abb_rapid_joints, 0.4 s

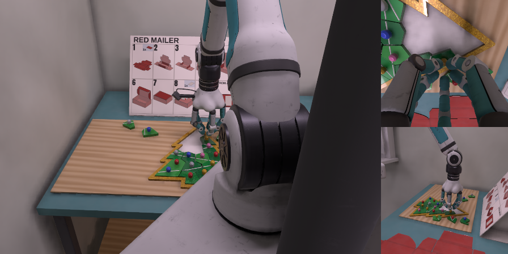R joints 47 37 109 0 35 63, 406 -368 841, 0 0 -100, -35 -94 0, 19, tips 0 -18 146, 17 -5 147, 10 14 146, -10 15 147, -17 -5 147. Torso joints 678. Base. Camera -73 354 1412, 51 -67 -55, -80 -60 0
MoveAbsJ [46.8,36.9,108.5,0.0,34.6,63.4], vmax, fine, tool0;
g_MoveTo 19.4;
Set_thumb [0.0,-17.6,146.3];
Set_index [16.7,-5.3,146.7];
Set_middle [10.5,14.0,146.3];
Set_ring [-10.5,14.6,146.7];
Set_little [-17.1,-5.1,146.9];
Set_torso [678.3];
Set_base [0.0,0.0,0.0];

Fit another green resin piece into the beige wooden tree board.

MoveAbsJ [49.3,35.9,102.8,0.0,41.3,65.1], vmax, fine, tool0;
g_MoveTo 24.1;
Set_thumb [0.0,-20.3,146.3];
Set_index [19.7,-6.2,146.8];
Set_middle [11.3,15.5,146.3];
Set_ring [-12.3,16.3,146.7];
Set_little [-19.7,-6.0,146.8];
Set_base [0.0,-0.1,0.0];
